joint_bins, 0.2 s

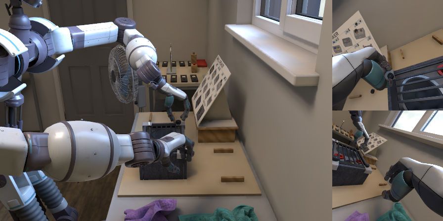R joints 88 76 -99 113 129 -11 -54, 630 -267 1035, 32 35 -88, 59 66 47, 36, tips 21 29 153, 34 86 155, 9 86 154. L joints 105 50 -111 123 42 -74 99, 630 165 1022, 3 0 -100, -97 -22 -3, 29, tips 21 -33 153, 34 -82 155, 9 -83 154. Torso joints 551. Base. Camera 607 -1193 1588, -2 93 -37, 100 1 -3

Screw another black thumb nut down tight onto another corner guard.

128 128 127 128 127 129 129 78 128 128 128 128 128 128 128 128 128 120 108 136 116 147 77 192 62 128 128 128 128 128 128 128 128 128 129 128 128 128
